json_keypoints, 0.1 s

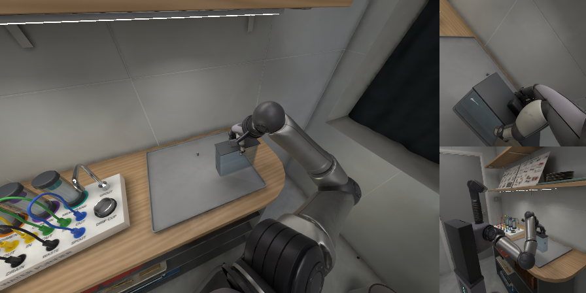R 339 -352 1047, 0 1 -100, 94 -34 -1, 52, tips 12 8 105, 18 72 106, 3 72 105, -10 72 102. Base. Head -43 45. Camera 110 -62 1410, 52 -48 -71, -68 -74 0
{"arm": {"points": [339.0, -352.8, 1167.0, 305.1, -339.6, 1047.1, 372.4, -363.7, 1046.8], "thumb": [12.2, 7.6, 104.6], "index": [17.7, 71.8, 105.6], "middle": [3.1, 71.7, 105.0], "ring": [-10.3, 72.0, 102.4]}, "base": [0.0, 0.0, 0.000], "head": [-0.743, 0.780]}

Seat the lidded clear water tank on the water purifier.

{"arm": {"points": [338.9, -350.2, 1168.4, 311.9, -339.9, 1048.6, 365.4, -359.0, 1048.3], "thumb": [11.5, 20.7, 103.6], "index": [17.7, 65.8, 105.5], "middle": [3.3, 65.7, 104.2], "ring": [-10.3, 70.1, 102.4]}, "base": [3.9, 28.2, -0.008], "head": [-0.741, 0.779]}
